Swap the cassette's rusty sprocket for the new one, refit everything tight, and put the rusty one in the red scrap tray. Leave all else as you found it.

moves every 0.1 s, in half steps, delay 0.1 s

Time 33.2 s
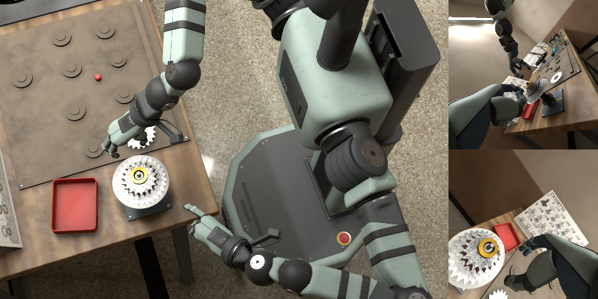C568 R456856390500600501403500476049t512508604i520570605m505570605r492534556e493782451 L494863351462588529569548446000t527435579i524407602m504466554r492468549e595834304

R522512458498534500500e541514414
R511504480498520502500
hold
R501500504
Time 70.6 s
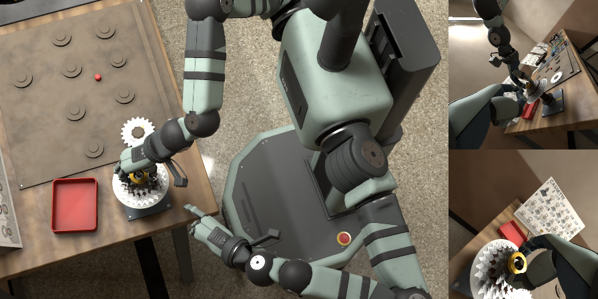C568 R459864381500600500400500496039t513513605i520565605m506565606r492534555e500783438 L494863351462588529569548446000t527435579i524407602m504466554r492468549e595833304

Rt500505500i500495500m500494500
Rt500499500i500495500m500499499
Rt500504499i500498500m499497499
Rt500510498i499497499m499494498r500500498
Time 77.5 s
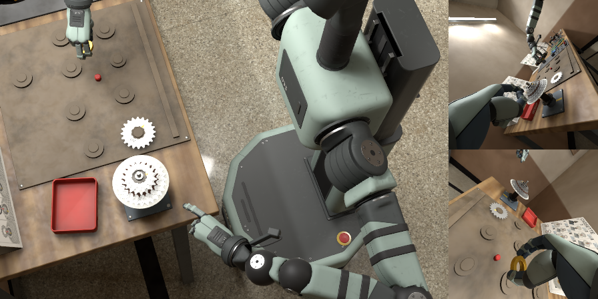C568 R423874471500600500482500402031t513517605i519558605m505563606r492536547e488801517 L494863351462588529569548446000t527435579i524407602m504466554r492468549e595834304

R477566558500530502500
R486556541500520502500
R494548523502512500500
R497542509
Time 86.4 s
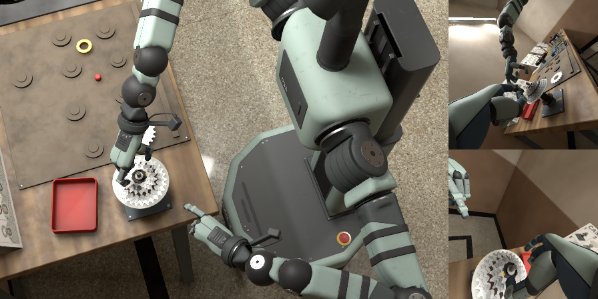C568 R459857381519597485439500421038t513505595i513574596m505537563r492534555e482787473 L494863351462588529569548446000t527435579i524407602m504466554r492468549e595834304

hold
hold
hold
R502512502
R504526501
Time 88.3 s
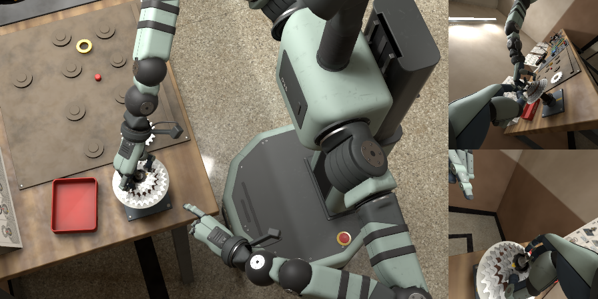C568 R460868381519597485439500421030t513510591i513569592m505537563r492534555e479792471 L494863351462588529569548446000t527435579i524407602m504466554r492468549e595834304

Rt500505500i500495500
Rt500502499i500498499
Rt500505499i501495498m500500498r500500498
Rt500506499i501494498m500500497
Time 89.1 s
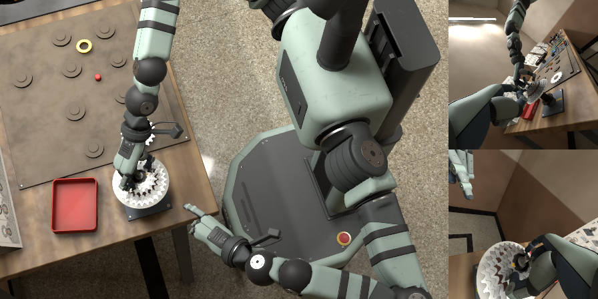C568 R460868381519597485439500421029t513511591i513569592m505537559r492534552e479792471 L494863351462588529569548446000t527435579i524407602m504466554r492468549e595834304

Rm500500497r500500498
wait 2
R500496502m500500498r500500498
R500492502
R500486502
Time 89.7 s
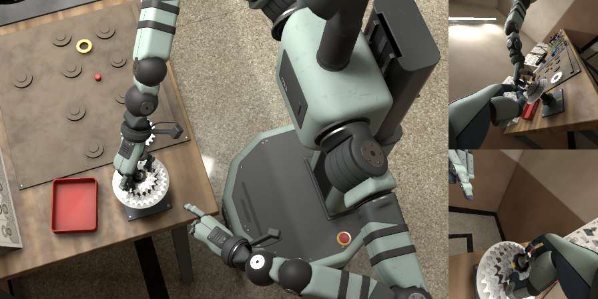C568 R460868381519597485439500421029t513511591i513569592m505537555r492534549e479792471 L494863351462588529569548446000t527435579i524407602m504466554r492468549e595834304

R503482504m500501498r500501499
R503486504
hold
hold
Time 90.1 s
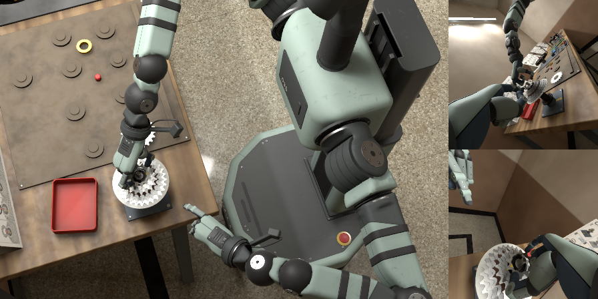C568 R460865381519597485439500421029t513511591i513569591m505538553r492534548e480791472 L494863351462588529569548446000t527435579i524407602m504466554r492468549e595834304

R500500502r500501499
R500496502
R502478502
R501458504
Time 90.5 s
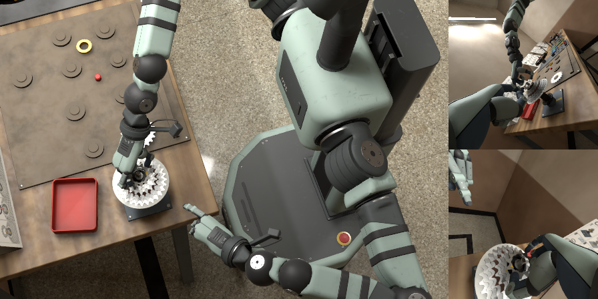C568 R460864381519597485439500421029t513511591i513569591m505538552r492535547e481790472 L494863351462588529569548446000t527435579i524407602m504466554r492468549e595834304

R496452515
R493460530
R482478554
R471492574
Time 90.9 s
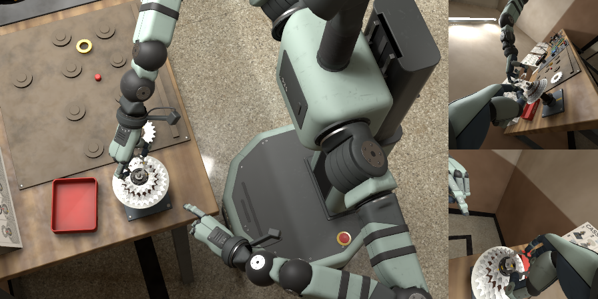C568 R457856387519597485439500421029t513511591i513569591m505538552r492535547e483786479 L494863351462588529569548446000t527435579i524407602m504466554r492468549e595834304

R467498582
R467500582e501514567
R469504582e500518565
R471508582
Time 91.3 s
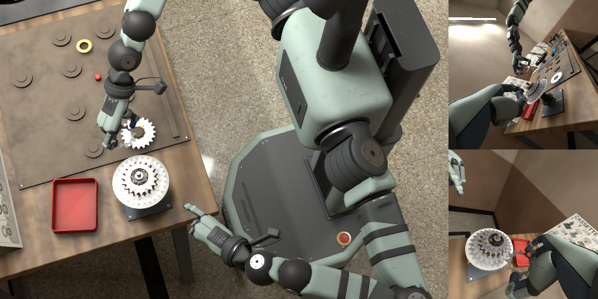C568 R450856405519597485439500421029t513511591i513569591m505538552r492535547e484789494 L494863351462588529569548446000t527435579i524407602m504466554r492468549e595834304

R471512582
R470520580
R468524580
R468526578
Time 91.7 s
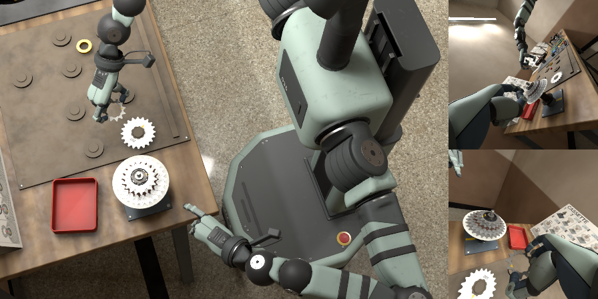C568 R443860422519597485439500421029t513511591i513569591m505538552r492535547e486793506 L494863351462588529569548446000t527435579i524407602m504466554r492468549e595833304

R470528576
R470528578
R470528578
R470528578e505530532
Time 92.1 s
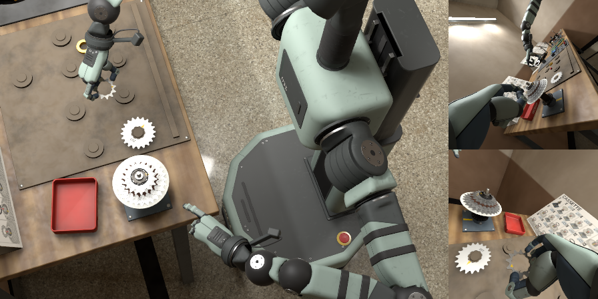C568 R437866437519597485439500421029t513511591i513569591m505538552r492535547e487797513 L494863351462588529569548446000t527435579i524407602m504466554r492468549e595833304

R472528577
R472528577
R470528576
R470528576
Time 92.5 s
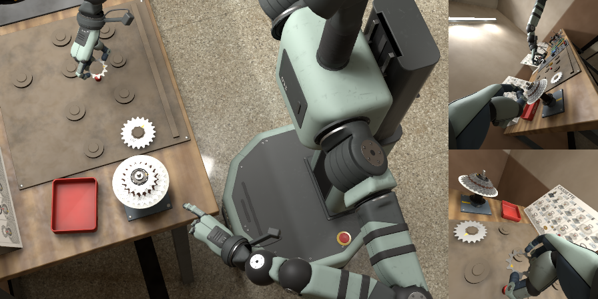C568 R429873456520597485439500421029t513511591i513569591m505538552r492535547e489804521 L494863351462588529569548446000t527435579i524407602m504466554r492468549e595834304

R472528576
R472528576
R472528576
R473532571
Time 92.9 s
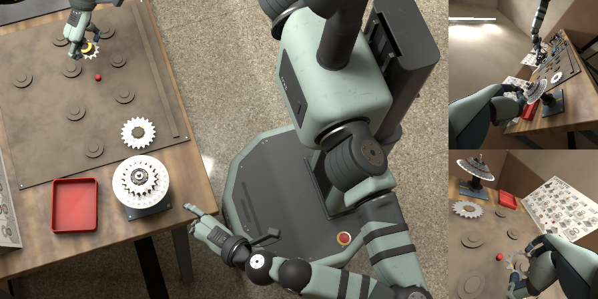C568 R423880473520597485439500421029t513511591i513569591m505538552r492535547e489808523 L494863351462588529569548446000t527435579i524407602m504466554r492468549e595834304

R480538550
R490542528
R498526512
hold
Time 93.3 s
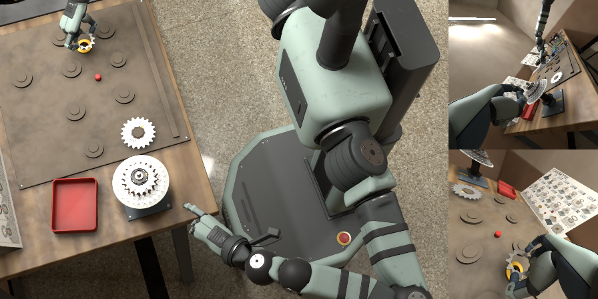C568 R419887480520597485439500421029t513511591i513569591m505538552r492535547e487812522 L494863351462588529569548446000t527435579i524407602m504466554r492468549e595834304

hold
hold
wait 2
R502498498
R501498496
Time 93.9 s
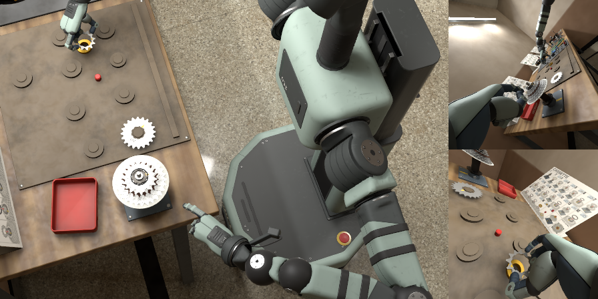C568 R419888480520597485439500421029t513511591i513569591m505538552r492535547e487812522 L494863351462588529569548446000t527435579i524407602m504466554r492468549e595834304

hold
hold
hold
R502512500504500501500
R500524498511500502500
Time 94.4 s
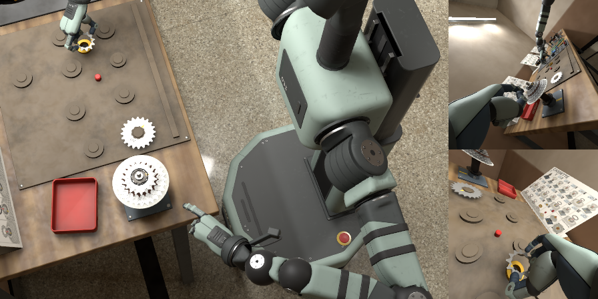C568 R419888480519597486439500421029t513511591i513569591m505538552r492535547e487812522 L494863351462588529569548446000t527435579i524407602m504466554r492468549e595834304

R499526496513500504500
R499524496511500504500
R502520498507500503500
R502514500
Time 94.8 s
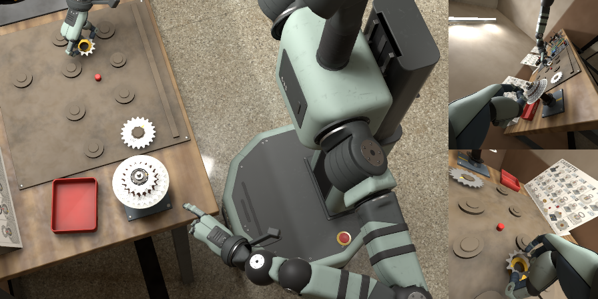C568 R419894479517598494439506421029t513511591i513569591m505538552r492535547e485812519 L494863351462588529569548446000t527435579i524407602m504466554r492468549e595834304

hold
hold
hold
hold
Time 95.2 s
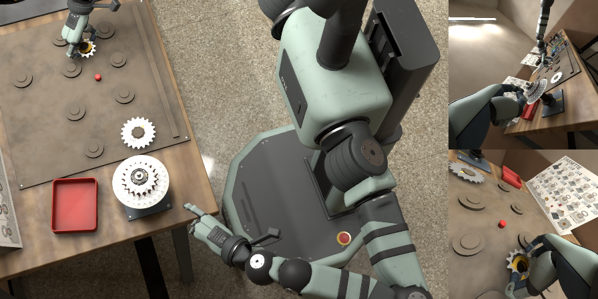C568 R419895479517598494439506421029t513511591i513569591m505538552r492535547e484813519 L494863351462588529569548446000t527435579i524407602m504466554r492468549e595834304

hold
R502500502
hold
hold
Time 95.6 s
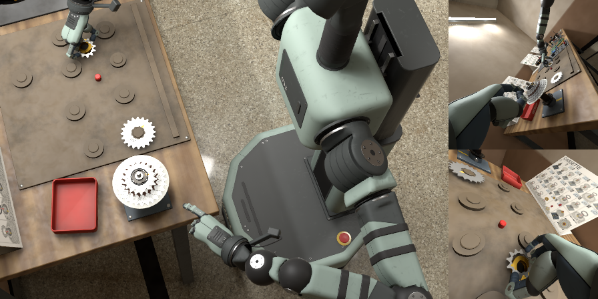C568 R419895479517598494439506421029t513511591i513569591m505538552r492535547e484813519 L494863351462588529569548446000t527435579i524407602m504466554r492468549e595834304

hold
R502500502
R502502502
hold
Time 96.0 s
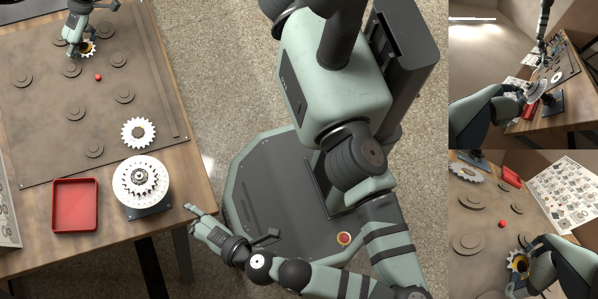C568 R419895479517598494439506421029t513511591i513569591m505538552r492535547e484813519 L494863351462588529569548446000t527435579i524407602m504466554r492468549e595834304

hold
Rt499506498i501494500r500501500
hold
hold
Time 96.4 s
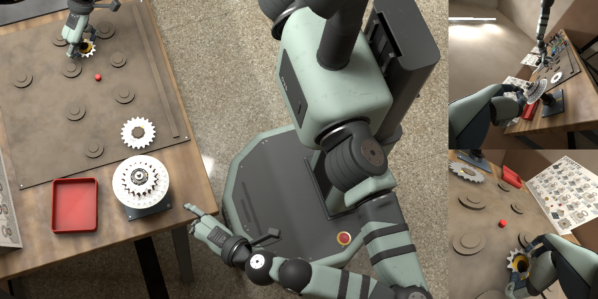C568 R419896479517598494439506421029t514511591i513569591m505538552r492536547e484813519 L494863351462588529569548446000t527435579i524407602m504466554r492468549e595834304

hold
Rt499503499i500495499
Rt500501500i500498500
Rt500499500i500500501
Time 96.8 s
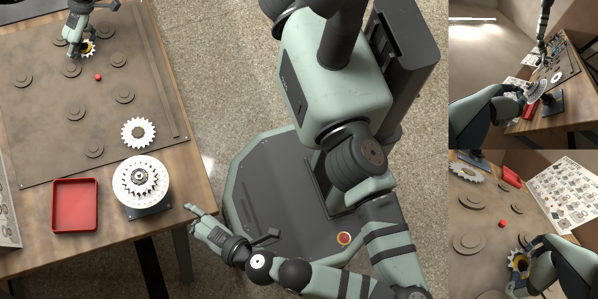C568 R419895480517598494439506421029t513512591i513570592m505538552r492536547e484813519 L494863351462588529569548446000t527435579i524407602m504466554r492468549e595833304

Ri500501501
Rt499499500i500502502
Rt499498500i500502502
Rt500496502i500504505
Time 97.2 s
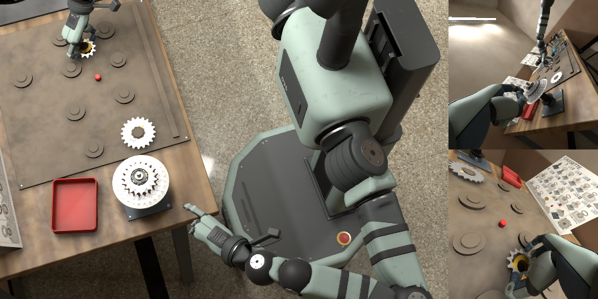C568 R419896480517598494439506421031t513511591i513571594m505538552r492536547e484813519 L494863351462588529569548446000t527435579i524407602m504466554r492468549e595834304

Rt500493506i500505506m500499503r500499503
Ri500503503m500499506r500498505
Rm500499507r500498506
Rm500499506
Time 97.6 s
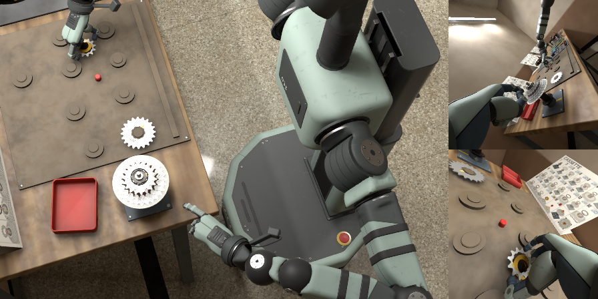C568 R419896480517598494439506421038t513505596i513574599m505537555r492535550e484813519 L494863351462588529569548446000t527435579i524407602m504466554r492468549e595834304

Rm500500504r500499503
Ri499502499r500500502
hold
Ri499503499m500500501r500500501
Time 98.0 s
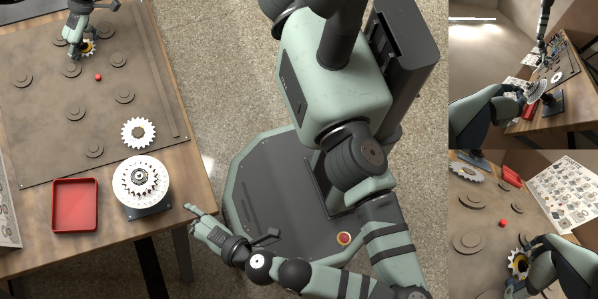C568 R419896480517598494439506421039t513504597i513574598m505536562r492534555e484813519 L494863351462588529569548446000t527435579i524407602m504466554r492468549e595834304

R502494500
R502480500
R502468500
R502464502i500499500
R502468502
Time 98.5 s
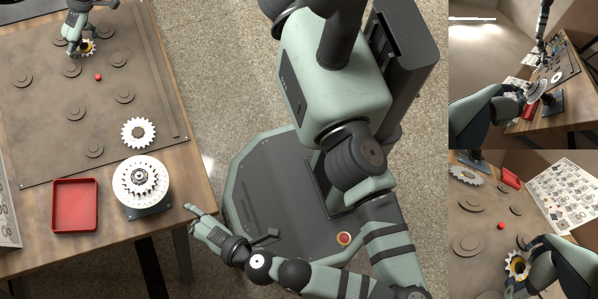C568 R419891479517598494439506421040t513504597i512577597m505536562r492534555e486810520 L494863351462588529569548446000t527435579i524407602m504466554r492468549e595834304

R502482500
hold
hold
hold
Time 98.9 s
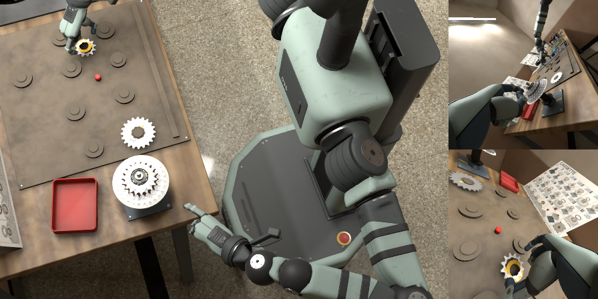C568 R419888479517598494439506421040t513504597i512576597m505536562r492534555e486809520 L494863351462588529569548446000t527435579i524407602m504466554r492468549e595834304

hold
Rt500496502i501505500m500501505r500500502
Rt500485503i502518499m499511521r499502515
Rt500473499i504527495m498543534r497525538
Rt500470491i505526493m498562526r497556538
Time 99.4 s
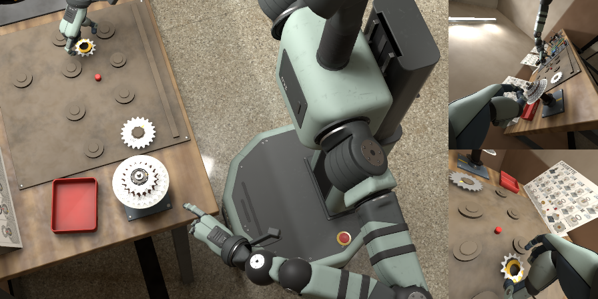C568 R419888479517598494439506421048t513499599i513582598m505538569r492533559e486809520 L494863351462588529569548446000t527435579i524407602m504466554r492468549e595834304

Ri504518493m499560509r497570518
Rr500552498
Rm500518493
Rt500498497r501512493
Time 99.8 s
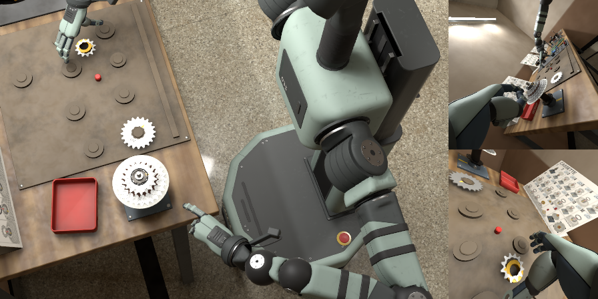C568 R419888479517598494439506421081t513470591i518609590m503605594r489602593e486809520 L494863351462588529569548446000t527435579i524407602m504466554r492468549e595834304

R502492500
R504470499e504492501
R507450491502500500500t500502502i500498502m500498502r500499502e511482502
R517446465502500502500t500505505i500495505m500495505r500494505
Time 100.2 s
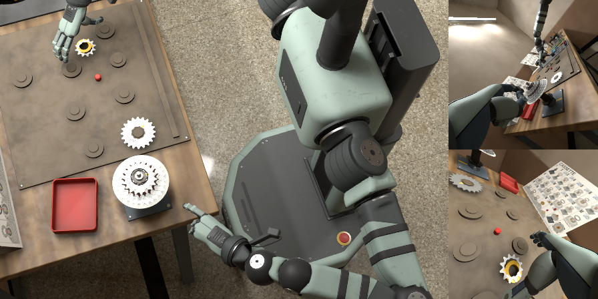C568 R419884479517598494439506421081t513469589i518610590m503610591r489610588e488807520 L494863351462588529569548446000t527435579i524407602m504466554r492468549e595834304

R529454439503500504500t500508507i500492507m500491507r500491508
R537462419501500506500t500511508i500490508m500490508r500489508
R542466408501500508500i500489508m500489508r500489508
R541468406503500508500t500506504i500488507m500489507r500488507
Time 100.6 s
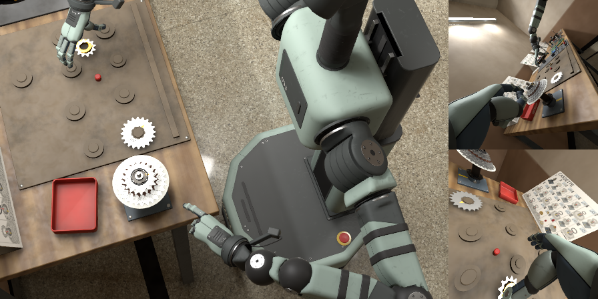C568 R425875465514599495439505421081t513478597i518601598m503601599r489600596e490801519 L494863351462588529569548446000t527435579i524407602m504466554r492468549e595834304

R541470406503500508500t500504502i500488506m500488505r500488505
R543470406501498506500t500505502i500490504m500488503r500488502
R543468406501498506500t500506503m500495501r500496501
R541470406501500508500t500507503i500496501m500496500r500496500
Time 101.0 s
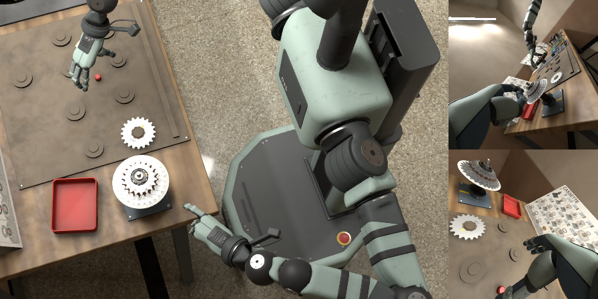C568 R434868444508600498439503421081t513485601i518588605m503587605r489586602e489793511 L494863351462588529569548446000t527435579i524407602m504466554r492468549e595834304

R541470406501500508500t500507503i500496500m500496500e487472445
R544470408501500506500t500509502i500496500r500497500
R544472408501500506500t500502501i500498501m500499501
R543476406501500506500t500509502i500495501m500497500
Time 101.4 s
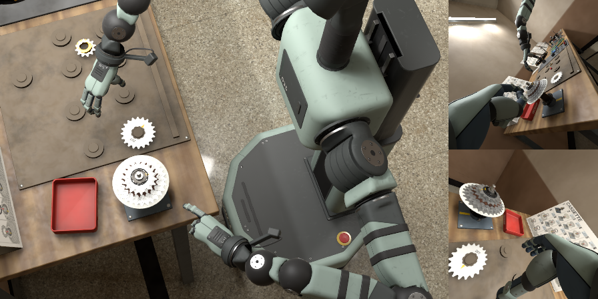C568 R442862423503600499439501421076t513494604i518582605m503583605r489583602e487786498 L494863351462588529569548446000t527435579i524407602m504466554r492468549e595833304

R543482404501500504500t500502500i500499500m500499500
R543488404i500501499
R541492404i500503499m500501500
R540496408e500498415
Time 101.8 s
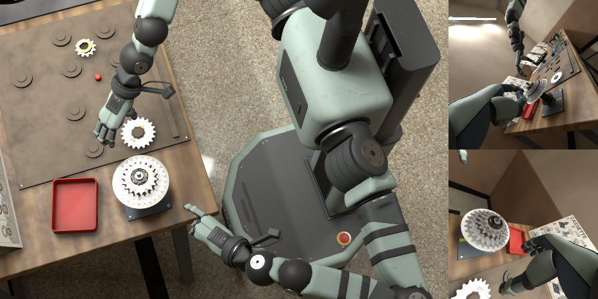C568 R450858403500600500439500421071t513497605i518581606m503581605r489583602e487782484 L494863351462588529569548446000t527435579i524407602m504466554r492468549e595833304

R539500415e501504419
R533500432e505504432
R525498453e506502452
R513498478
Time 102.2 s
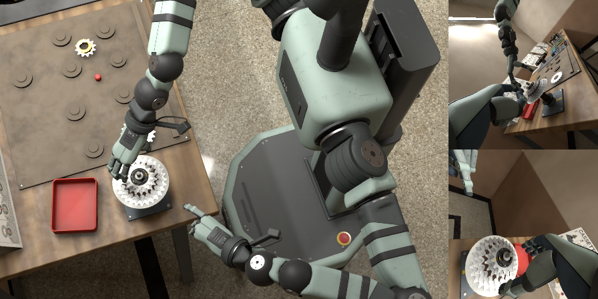C568 R459858383500600500439500421073t513496604i518582605m503582605r489583602e488781465 L494863351462588529569548446000t527435579i524407602m504466554r492468549e595834304

hold
hold
hold
hold
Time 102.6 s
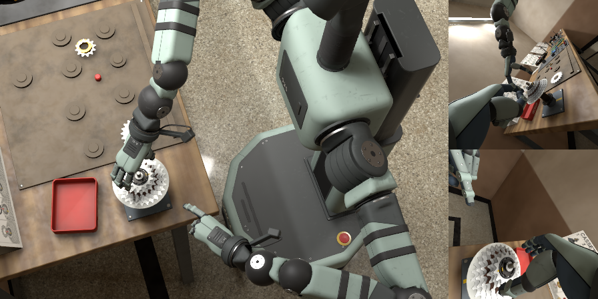C568 R460858381500600500439500421073t513496604i518582605m503582605r489583602e488782464 L494863351462588529569548446000t527435579i524407602m504466554r492468549e595834304

hold
hold
R501498504
hold
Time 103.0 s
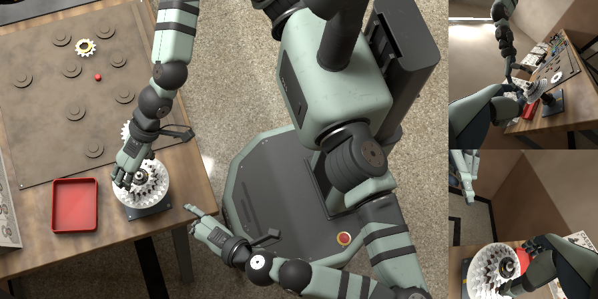C568 R460858381500600500439500421073t513496604i518582605m503582605r489583602e488782464 L494863351462588529569548446000t527435579i524407602m504466554r492468549e595834304

hold
R503500504502500502500 L499500506
R504502501505500507500 L479504520
R506504499508500515500 L457510537
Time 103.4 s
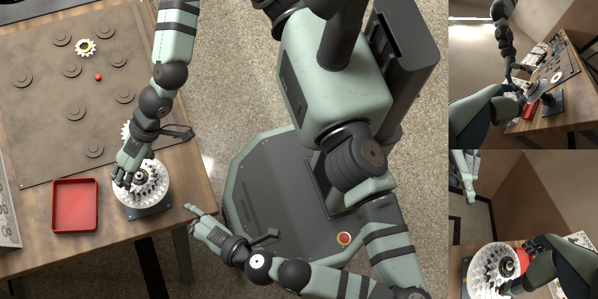C568 R460858382499600501439500421073t513496604i518582605m503582605r489583602e489781464 L493863352462588529569548446000t527435579i524407602m504466554r492468549e595833304

R506508499513500520500 L439514550
R506510499513500520500 L434518557
R506508499511500518500 L446520551
R506506501510500515500 L458520539
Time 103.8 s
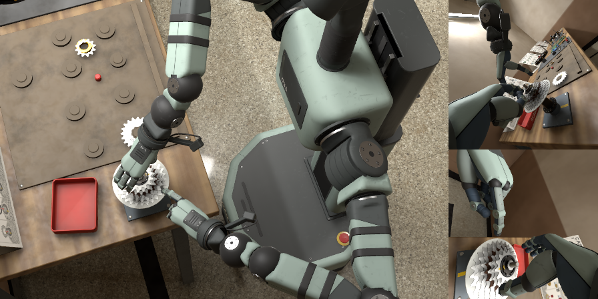C568 R460860381484598511439499421073t513496604i518582605m503582605r489583602e494779455 L479867363463588529570548446000t527435579i524407602m504466554r492468549e574824301

R506500501506498509500 L468522529
R504498501 L477522522
R503500504500500500500 L488514514
hold
